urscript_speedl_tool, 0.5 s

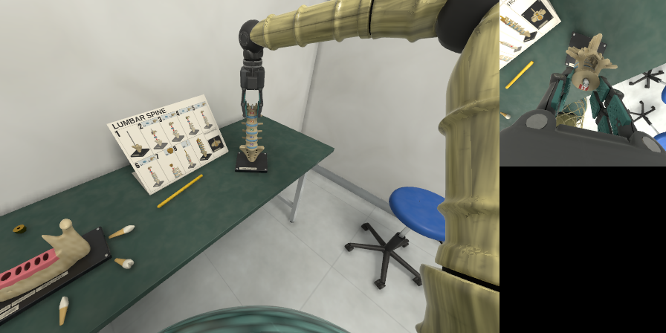R 8 300 688, -1 100 -1, 100 1 -3, 40. Base. Head -6 40. Camera 582, 0 65 76, 100 0 0

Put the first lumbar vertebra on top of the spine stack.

speedl(in_tool([0.000, -0.001, 0.000, -0.01, 0.00, 0.00]), a=5)
rq_move(115)
set_base([0.000, 0.000, 0.000])
set_head([0.00, 0.00])
